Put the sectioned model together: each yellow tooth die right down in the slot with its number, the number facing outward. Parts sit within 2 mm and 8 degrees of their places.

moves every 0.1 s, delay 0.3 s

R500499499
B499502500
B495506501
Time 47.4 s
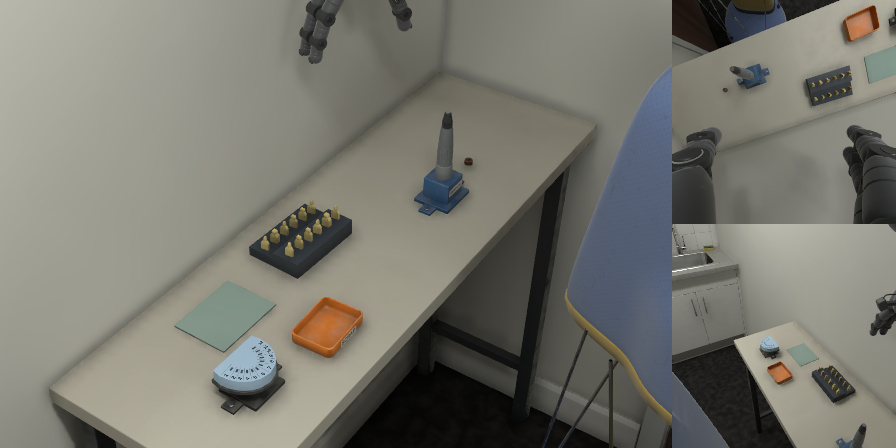C538 R509701635500600500415500447152t500408677i515590678m485590678e617600661

B489512503
B484518505
B479524506
B475529507
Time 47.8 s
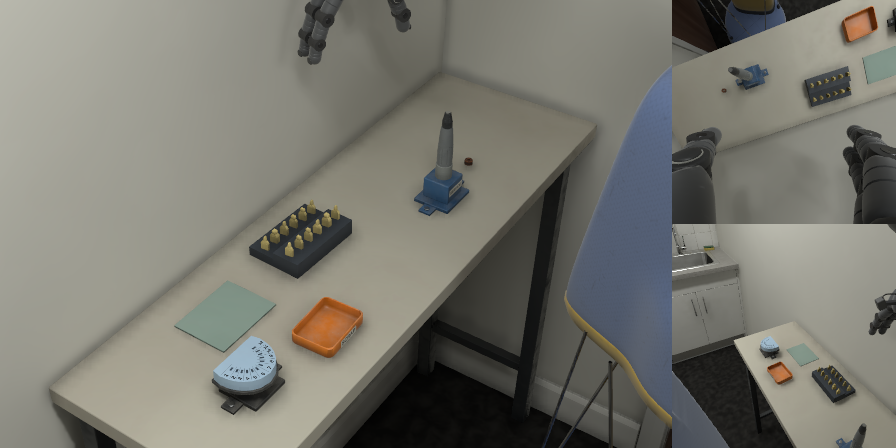C538 R508701632500600499415500447152t500408677i515590678m485590678e615600658

B471534508
B466538509
B462543510
B460546511
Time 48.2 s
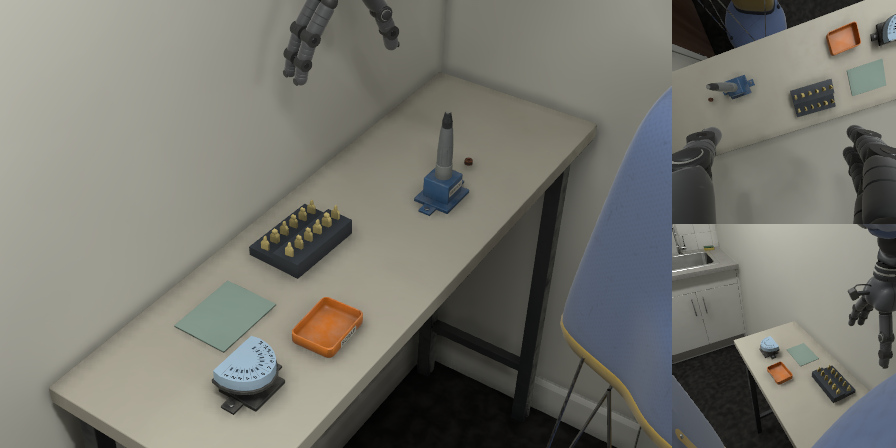C538 R501701613500600500416500445152t500408677i515590678m485590678e608600642

B457549512
B455551512
B454552512
B454553513
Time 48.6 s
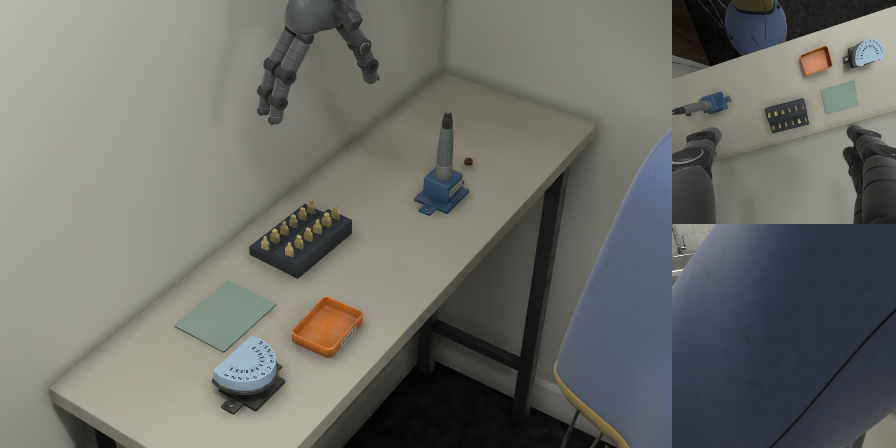C538 R491701583500600500418500443152t500408677i515590678m485590678e598600615

B453553513
B454552513
R501499498 B455551512
B457549512
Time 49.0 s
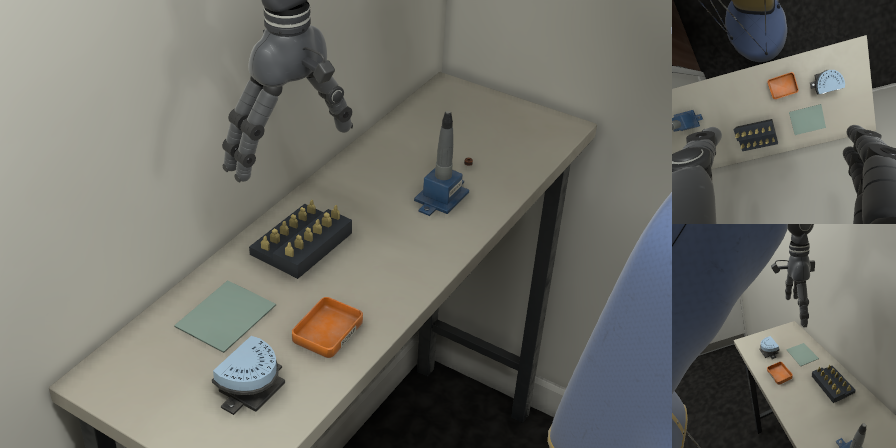C538 R482701547500600500420500439152t500408677i515590678m485590678e587600584

B459546511
B462543510
B466539510
B470535509
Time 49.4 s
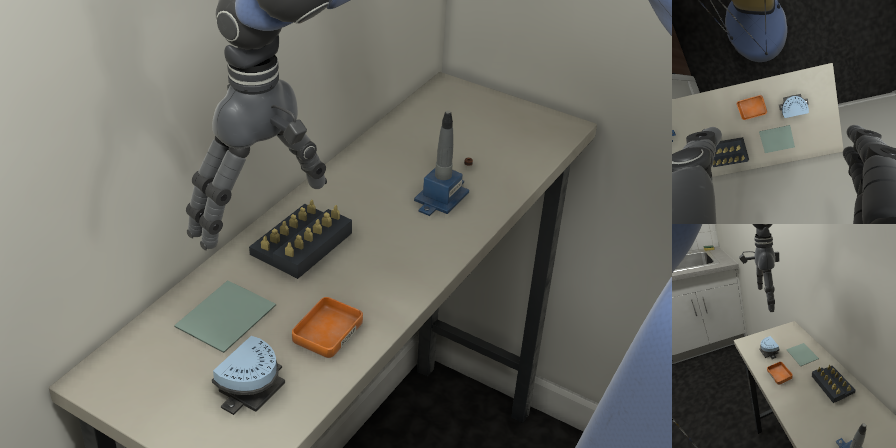C538 R474701513501600500423500437152t500408677i515590678m485590678e578600554

B474530507
B479524505
B484519504
B489513503
